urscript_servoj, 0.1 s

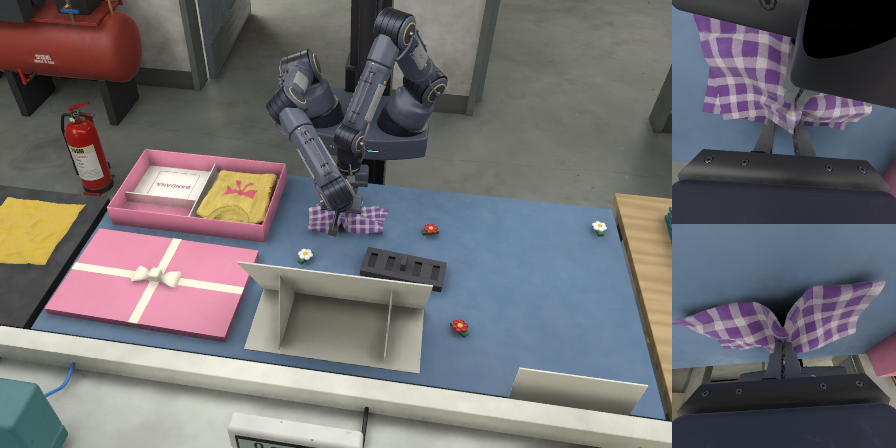R joints -10 81 28 42 -26 105 -143, 487 17 43, -63 -1 -78, 1 -100 0, 2. L joints -42 51 -22 102 -3 37 36, 432 19 25, 2 1 -100, 13 -99 0, 24. Torso joints 486. Base. Camera 1776 214 1213, -72 -12 -69, -17 98 0
servoj([-0.1772, 1.4128, 0.4850, 0.7365, -0.4596, 1.8289, -2.4968]) # right
rq_move(250) # right
servoj([-0.7322, 0.8970, -0.3796, 1.7826, -0.0546, 0.6441, 0.6356]) # left
rq_move(200) # left
set_torso([0.486])
set_base([0.000, 0.000, 0.0000])

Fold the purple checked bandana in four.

rq_move(255) # right
servoj([-0.7267, 0.9087, -0.3777, 1.7801, -0.0536, 0.6342, 0.6342]) # left
